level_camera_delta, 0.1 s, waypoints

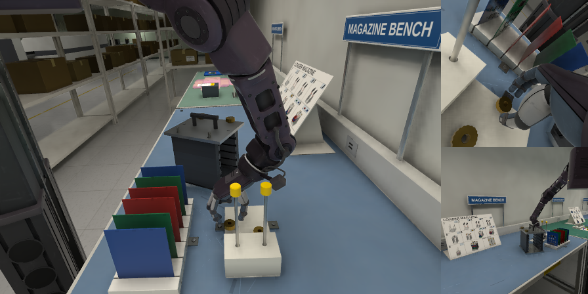R -1 380 436, 0 100 1, -100 0 1, 36, tips 12 15 104, 20 63 105, 5 63 105, -8 34 55, -18 32 50. Base. Camera 415, -2 43 90, 100 6 0

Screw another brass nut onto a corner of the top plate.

R499515500500501500501t500499500i500500500m500501499r500500500l501500499 B500500500
